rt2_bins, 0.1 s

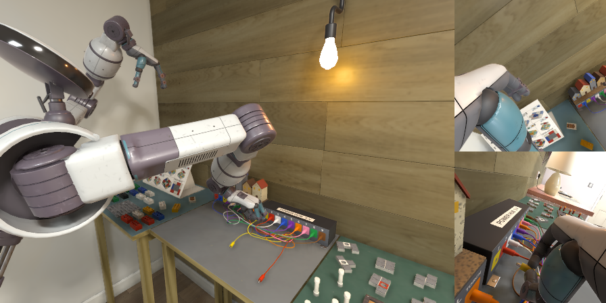R 752 -223 36, 28 -26 -92, 0 -96 27, 0, tips 26 44 133, 27 68 136, 9 56 78. L 544 251 647, 0 0 -100, -100 0 0, 119, tips 21 14 152, 30 -130 154, 6 -130 154. Base. Camera -18 -770 570, 71 67 -22, 69 -73 -2

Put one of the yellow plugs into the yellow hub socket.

0 128 128 128 128 128 128 255 127 125 130 127 130 129 128 128 128 128 128 128 128 128 128 0 128 128 128 128 128 128 128 128 128 128 128 128
